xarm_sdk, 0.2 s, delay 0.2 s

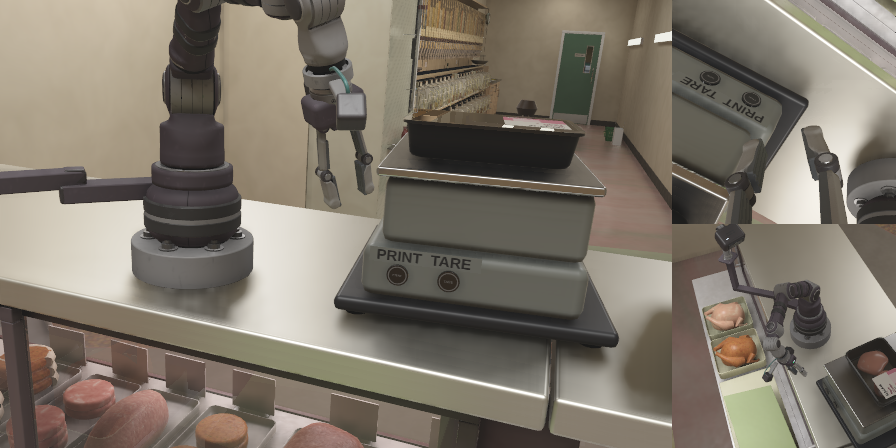R 288 93 1415, -20 32 -92, 0 -94 -33, 27. Camera 842 -193 1556, -86 43 -28, 43 90 5
arm.set_servo_cartesian([288.0, 92.6, 1415.3, -160.2, 10.7, 4.1])
arm.set_gripper_position(249)

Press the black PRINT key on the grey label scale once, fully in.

arm.set_servo_cartesian([299.2, 115.9, 1341.9, -138.8, 15.4, 9.1])
arm.set_gripper_position(1)
